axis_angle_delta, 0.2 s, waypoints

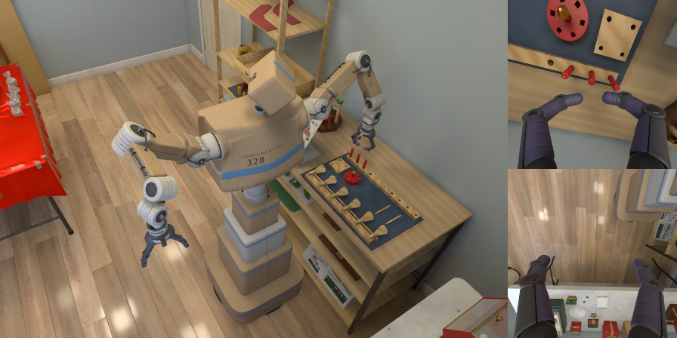R 288 -521 347, 0 0 -100, 0 100 0, 126, tips 0 -74 146, 0 74 147. L 55 611 131, -1 2 -100, -95 -31 1, 26, tips 0 22 130, 0 -21 131. Base. Camera 978 -606 1417, -59 36 -72, 50 86 2

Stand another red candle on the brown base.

right position: 0.0 0.0 0.0; index: 0.0 0.0 0.0
left position: 3.4 -0.4 -1.0; rotation: 0.41 0.18 0.90 17.9; gripper: 2.6
base: 0.0 0.0 0.0
